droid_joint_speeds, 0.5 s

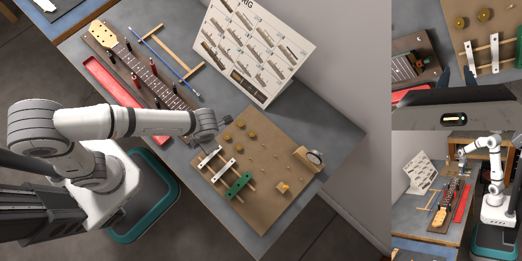R joints 32 6 117 0 56 -21, 409 -218 63, 0 0 -100, -18 -98 0, 33. Torso joints 355. Camera 251 -363 891, 20 23 -95, 72 -70 -2

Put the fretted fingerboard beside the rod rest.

[-0.67, -0.23, 0.08, 0.01, 0.13, 1.83, 0.42, 0.000]
